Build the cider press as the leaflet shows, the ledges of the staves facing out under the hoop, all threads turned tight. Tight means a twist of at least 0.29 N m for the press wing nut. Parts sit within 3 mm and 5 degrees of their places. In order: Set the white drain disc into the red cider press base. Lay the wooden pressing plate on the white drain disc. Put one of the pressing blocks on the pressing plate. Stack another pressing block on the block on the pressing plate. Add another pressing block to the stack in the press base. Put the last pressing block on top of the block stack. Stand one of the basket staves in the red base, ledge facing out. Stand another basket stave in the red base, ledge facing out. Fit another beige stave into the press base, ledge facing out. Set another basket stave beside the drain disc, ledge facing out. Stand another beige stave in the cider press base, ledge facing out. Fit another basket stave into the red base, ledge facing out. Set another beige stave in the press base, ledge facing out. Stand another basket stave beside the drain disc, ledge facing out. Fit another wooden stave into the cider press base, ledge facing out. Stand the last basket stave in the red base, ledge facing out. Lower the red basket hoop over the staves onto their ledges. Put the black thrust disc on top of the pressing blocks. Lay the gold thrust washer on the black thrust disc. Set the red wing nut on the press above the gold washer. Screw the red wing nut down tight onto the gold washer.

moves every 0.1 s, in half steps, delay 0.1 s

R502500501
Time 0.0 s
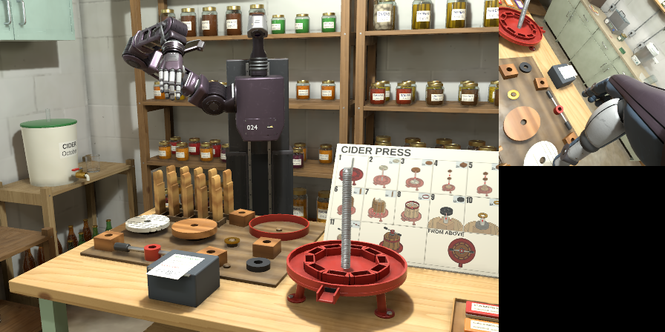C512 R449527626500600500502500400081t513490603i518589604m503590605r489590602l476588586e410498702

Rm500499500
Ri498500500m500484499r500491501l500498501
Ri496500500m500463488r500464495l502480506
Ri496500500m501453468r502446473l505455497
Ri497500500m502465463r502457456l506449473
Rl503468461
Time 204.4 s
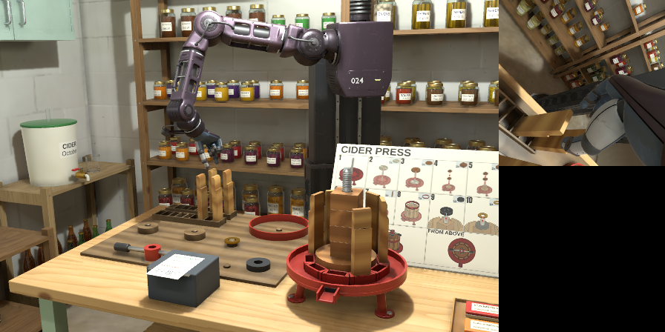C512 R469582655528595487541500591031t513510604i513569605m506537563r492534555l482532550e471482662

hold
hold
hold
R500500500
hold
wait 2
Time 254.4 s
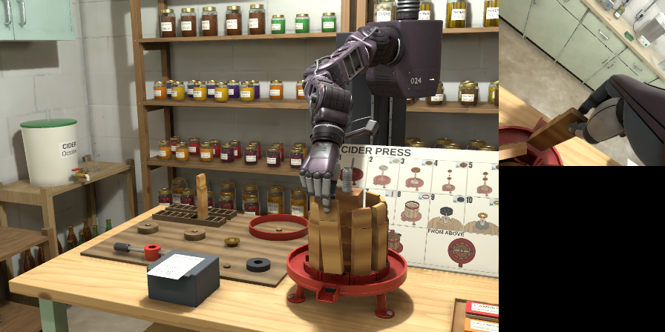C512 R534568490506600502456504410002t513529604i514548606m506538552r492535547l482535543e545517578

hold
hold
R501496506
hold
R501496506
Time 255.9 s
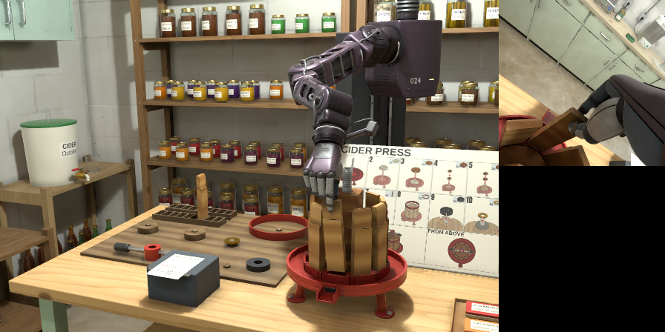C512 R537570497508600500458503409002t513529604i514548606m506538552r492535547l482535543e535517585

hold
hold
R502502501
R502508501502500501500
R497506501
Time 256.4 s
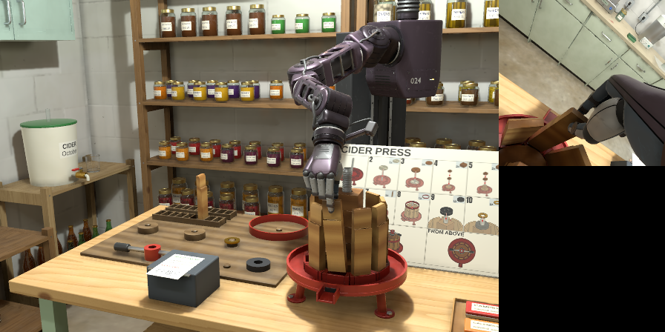C512 R537570497508600500459503409002t513529604i514548606m506538552r492535547l482535543e535517585

R491502499
R493502500
R499506502499500502500
R507506504
R510506507496500502500
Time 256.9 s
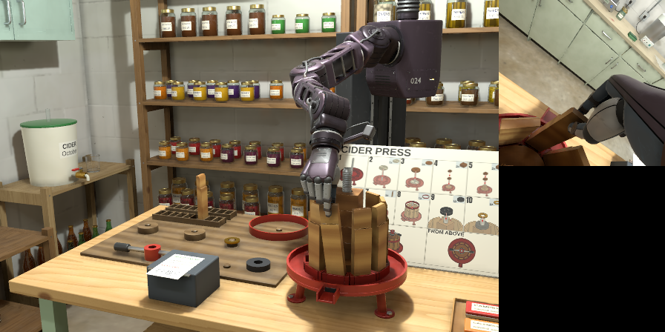C512 R536572496508600501459504409002t513529604i514548606m506538552r492535547l482535543e537518585

hold
R504500505
hold
hold
hold
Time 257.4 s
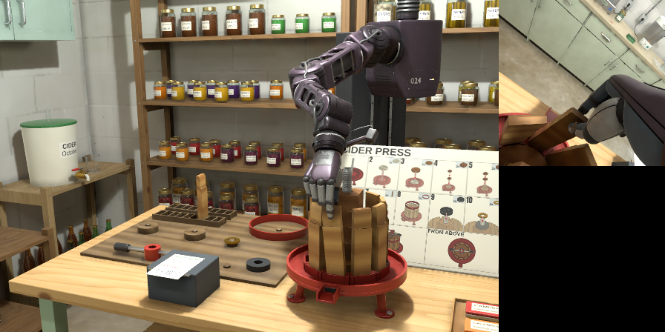C512 R537573497507600499459502409002t513529604i514548606m506538552r492535547l482535543e536518585

hold
hold
R499498502
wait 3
R511502509495500508500
R520508518488500514500
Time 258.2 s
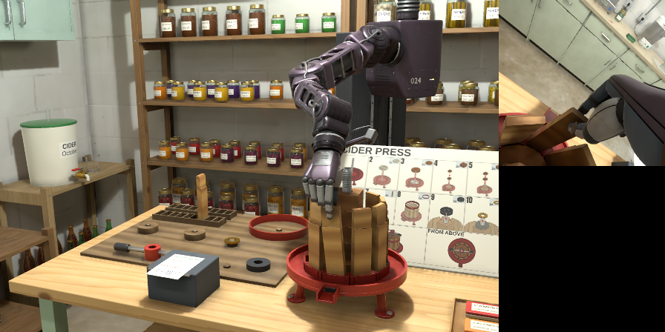C512 R536573497506600499459502409002t513529604i514548606m506538552r492535547l482535543e536518585

R524510523486498517500e477494521
R523510520487498516500e484494513
R516506513491500511500
Rt501509498i501491497r500501500
Rt500503499i500497499
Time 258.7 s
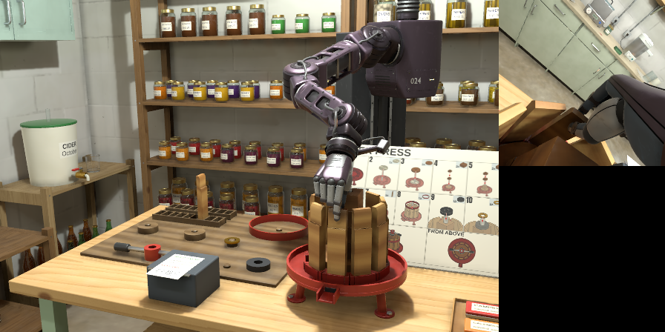C512 R540576500494599489460488409002t513529604i514548606m506538552r492535547l482535543e532517589

Rt500499500i500501500r500499500
Rt500497500i500503500r500499500
Rt500495500i500505500
Rt500493500i499507500m500499504r500500503l500500502
Rt500496500i499505500r500499503l500499502
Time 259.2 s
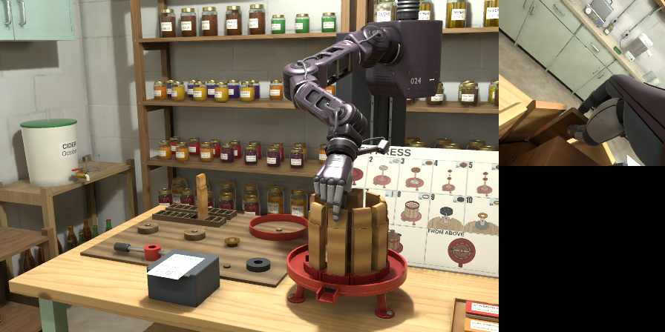C512 R540576500494599489460488409008t513525605i513553606m506538552r492535547l482535543e532517589

Rt500499500m500499506r500499506l500498505
R502496504l500499502
R502480504m500500503l500500502
R501464503t500499500i500501500m499501503r500500502l500500501
R502448501m500500502
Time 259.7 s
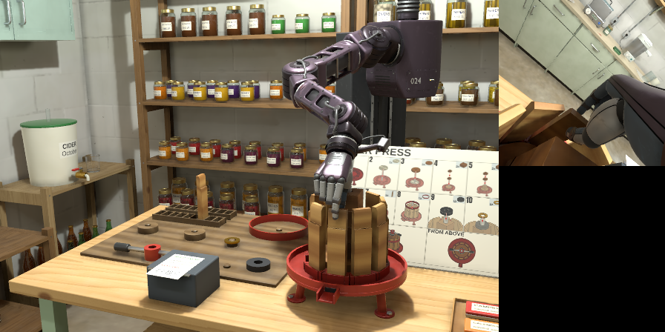C512 R540574500494599489460488409012t513522605i512557606m506537559r492534553l482534547e531517589

R502444501m500500502r500500502l500500501
R502446501l501500502
R502458501m500500501
R502474501
hold
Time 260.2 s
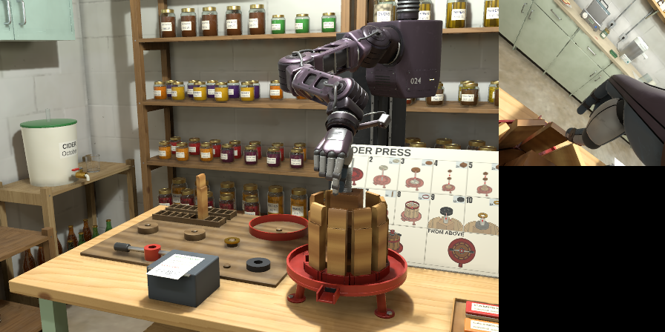C512 R540562500494599489460488409013t513521605i512558606m506537562r492533556l482533549e529512590

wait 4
R503500502
hold
hold
hold
B497498500
B489491500
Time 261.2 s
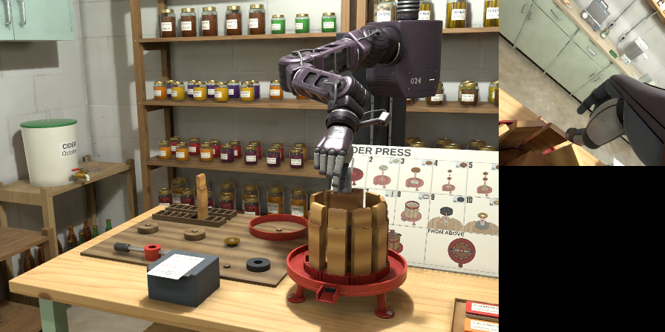C512 R541562500494599489460488409013t513521605i512558606m506537562r492534556l483533549e529512590

B478481500
B467472499
B459466499
B454462499
B454461499
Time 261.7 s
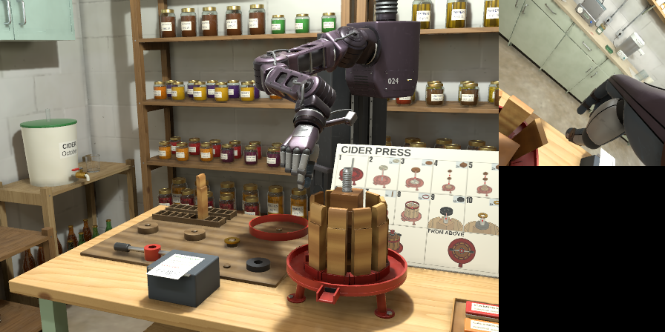C512 R521562508495599489459488409013t513521605i512558606m506537562r492534556l483533549e513512597

B457464499
B464469500
B473477500
B484487500
hold
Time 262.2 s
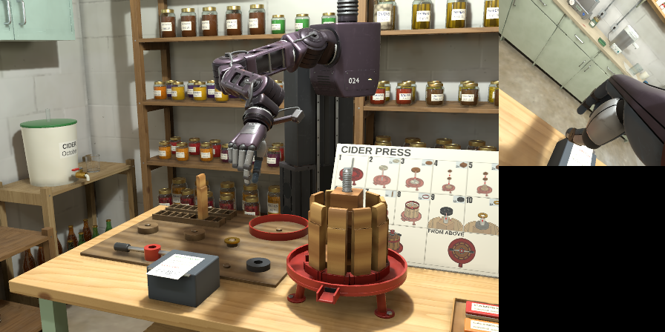C512 R498562518495599489459488410013t513521605i512558606m506537562r492534556l483533549e489512607

hold
hold
hold
hold
hold
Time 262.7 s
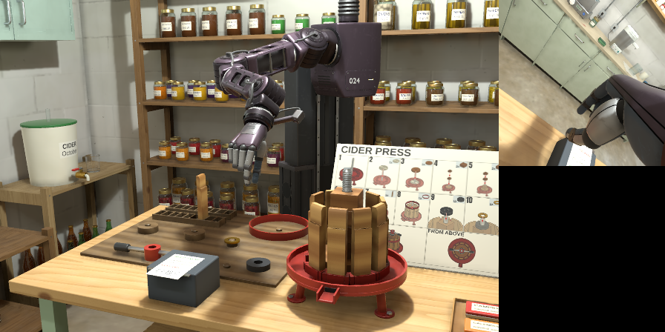C512 R499562518494599489459488409013t513521605i512558606m506537562r492534556l483533549e487512608

hold
hold
hold
hold
hold
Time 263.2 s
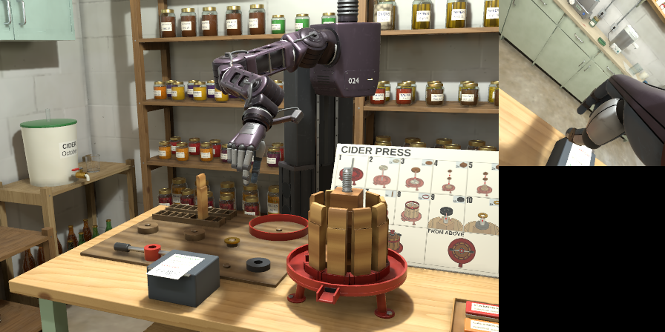C512 R498562518494599489459488409013t513521605i512558606m506537562r492534556l483533549e487512608

R494502527503510499500
R484506557506520499500
R475510589509532497500
R469512609512540496500
R465512620515546495500
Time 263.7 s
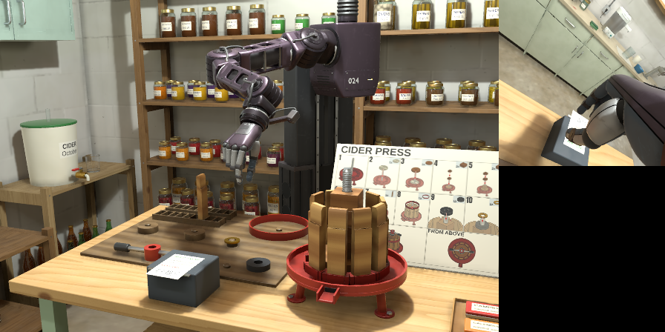C512 R495563527494600493448491415013t513521605i512558606m506537562r492534556l483533549e483508612

R463514622518548495500
R463514622518548495500
R463516622517548497500
R462516624517546497500
R461516625517548497500
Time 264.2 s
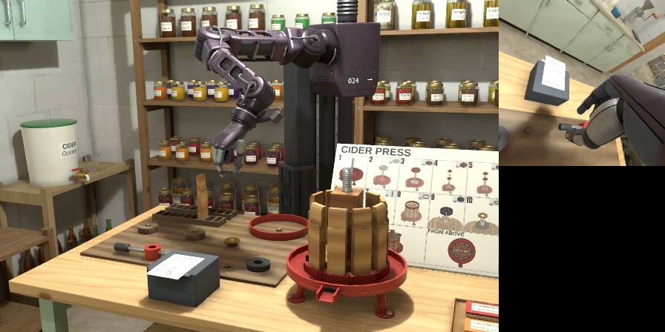C512 R485568560499600508417503444013t513521605i512558606m506537562r492534556l483533549e475494623

R462514624515546495500
R464514625516546498500e493458533
R465514623513546502500
R465516623514546504500
R465516623513546506500
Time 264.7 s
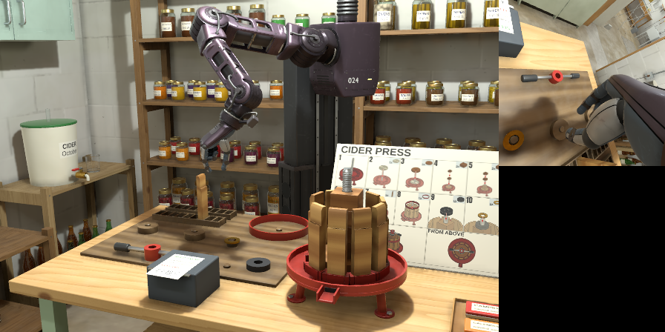C512 R476571591505598518402509481013t513521605i512558606m506537562r492534556l483533549e473481631

R464516625514546507500
R464516625514544507500
R463516622513544506500
R463518622512544508500
R466520614512542508500
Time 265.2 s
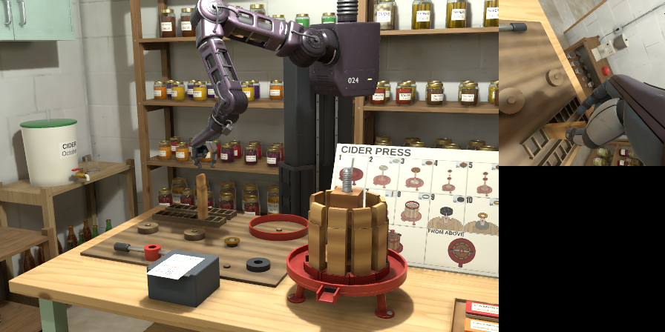C512 R467575619508596525401504516013t513521605i512558606m506537562r492534556l483533549e473474636

R476528587510530507500
R486534558507520504500
R494524527503510502500
hold
hold
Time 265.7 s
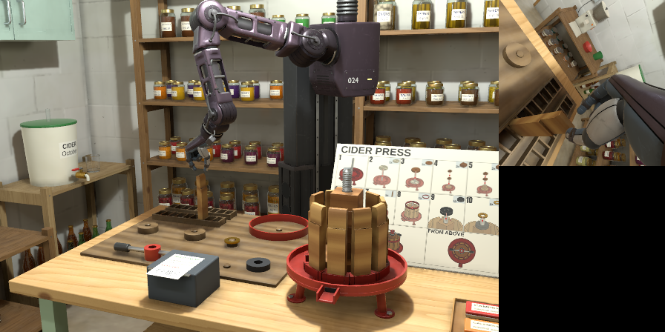C512 R461582638511595529408498539013t513521605i512558606m506537562r492534556l483533549e473476635

hold
hold
hold
R502500497
hold
hold
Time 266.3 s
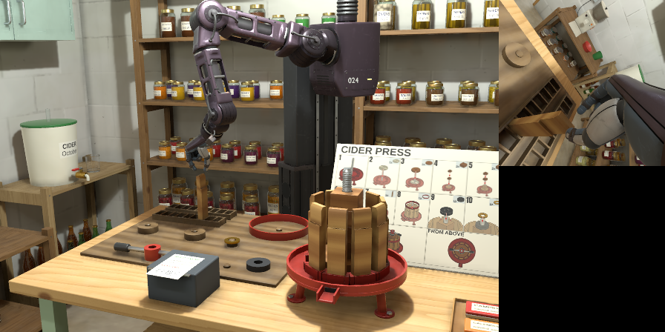C512 R461582638511595529408498539013t513521605i512558606m506537562r492534556l483533549e473476635

hold
R503516499
R503532499500502500500
R503540499
R503536499
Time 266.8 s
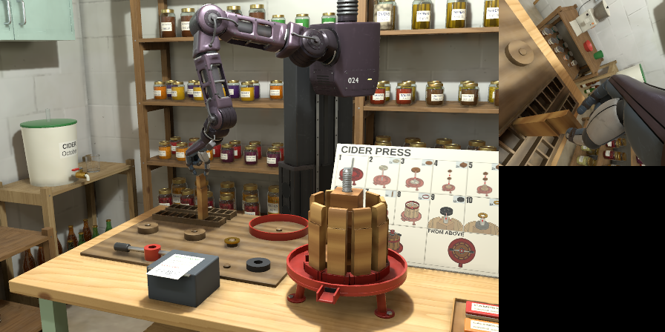C512 R461586638511595529408498540013t513521605i512558606m506537562r492534556l483533549e472479634

R504522501
hold
hold
Rt500505500i500493500
hold
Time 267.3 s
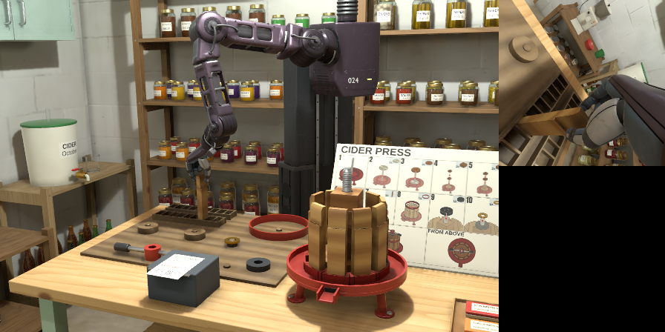C512 R462590638511595529408498540013t513521605i512558606m506537562r492534556l483533549e472484631

Rt500505500i501493500
Rt500505500i501493500
Rt500505500i501493500
Rt500503500i501494499
Rt500505498i501493497r500500499
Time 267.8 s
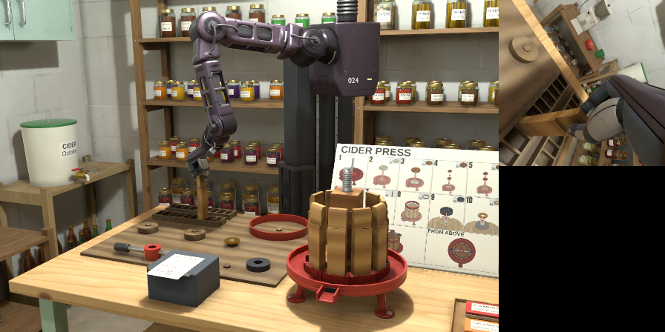C512 R461590638511595529408498540003t512527605i513549607m506537562r492534556l483533549e472484632

Rt501510497i502490496m500500498r500500498l500500499
Rt502514495i502488495m500500497r500500497l500500498
hold
R503496499t502514495i502487495m500500497r500500497l500500498
R503482499t501513496l500500498
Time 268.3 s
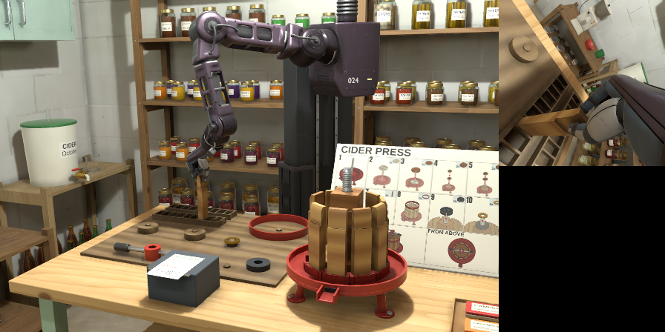C512 R461590638511595529408498540002t513528604i514548606m506537559r492533553l482533548e472484631

R503468499m500500497r500500498
R502462501r500500498l500500498
R503466499
R502478501t502513496m500500498r500500498l500501498
hold
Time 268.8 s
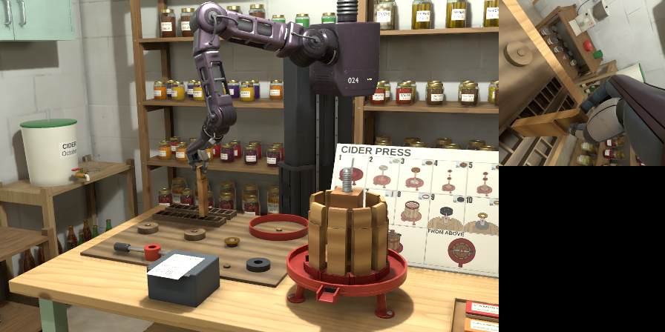C512 R461583638511595529408498540001t512528604i514548606m506537556r492533550l482533545e473478634

R503498499
Rm500501498r499501499l500501499
hold
R498492484500492500500
R491482458501476503500e499498504
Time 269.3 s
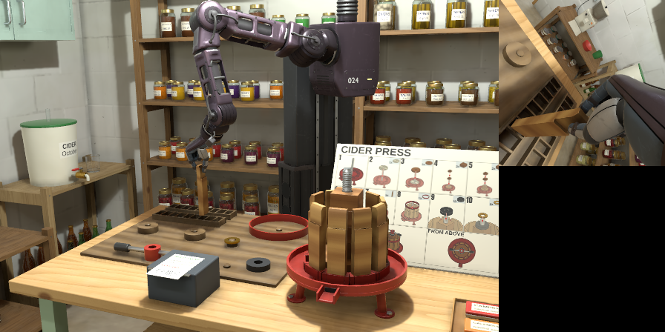C512 R461583638511595529408498540002t513528604i514548606m506538553r491534548l482535543e473477635

R482478429502458504500r500501499e500500500
R477480404502444504500e501506496
R474482390501434506500
R476484384501430506500
R481484390500430507500
